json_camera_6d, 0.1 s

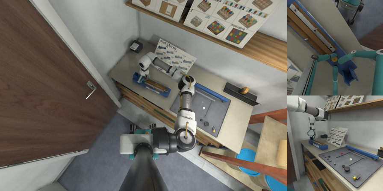R 7 -157 1132, 0 36 93, -98 -16 7, 8, tips 0 0 200, 14 8 146, -13 8 146. Base. Camera 1103, 0 -36 -93
{"arm": {"position": [0.007, -0.157, 1.132], "rotation": [-0.177, 0.919, -0.353, -0.984, -0.164, 0.065], "gripper": 0.008, "thumb": [0.000, 0.000, 0.200], "index": [0.014, 0.008, 0.146], "middle": [-0.013, 0.008, 0.146]}, "base": [0.000, 0.000, 0.000]}

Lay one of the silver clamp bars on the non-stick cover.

{"arm": {"position": [0.007, -0.155, 1.136], "rotation": [-0.176, 0.918, -0.354, -0.984, -0.164, 0.065], "gripper": 0.008, "thumb": [0.000, 0.000, 0.200], "index": [0.014, 0.008, 0.146], "middle": [-0.014, 0.008, 0.146]}, "base": [0.000, 0.000, 0.000]}
